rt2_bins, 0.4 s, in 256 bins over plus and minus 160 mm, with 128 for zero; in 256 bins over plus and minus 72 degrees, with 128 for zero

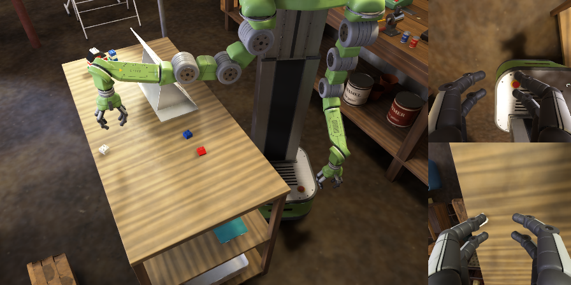R 221 -789 915, 3 -7 -100, -36 93 -7, 45, tips 19 -30 146, 18 30 146, -18 29 146, -18 -30 146. L 249 206 442, 0 0 -100, 0 -100 0, 49, tips 18 33 146, 18 -33 146, -18 -33 146, -18 33 146. Base. Camera 1251 -402 1865, -68 2 -73, 5 100 -2

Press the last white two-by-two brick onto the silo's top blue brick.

0 172 104 88 123 132 175 165 128 128 128 128 128 128 128 128 128 128 128 128 128 128 128 128 128 128 154 128 128 128 128 128 128 128 128 128 128 128 128 128 128 128
